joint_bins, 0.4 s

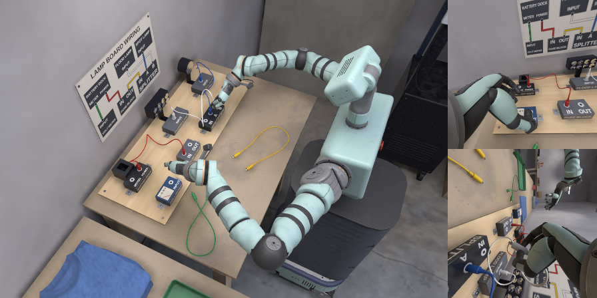R joints 71 44 -46 96 95 -57 -39, 579 -10 1027, 61 23 -76, -19 97 13, 1, tips 15 29 89, 16 47 91, 5 38 53. L joints 58 102 -43 117 95 -51 93, 521 329 1083, 23 -52 -83, -91 -41 0, 24, tips 13 -14 91, 14 -65 91, 6 -36 62. Torso joints 231. Base. Camera 93 855 2120, 26 -51 -82, -89 -45 0

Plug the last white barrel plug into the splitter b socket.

96 136 147 121 137 146 29 0 128 128 128 128 128 128 128 128 128 128 128 128 128 128 128 128 75 128 128 128 128 128 128 128 128 128 128 128 128 128
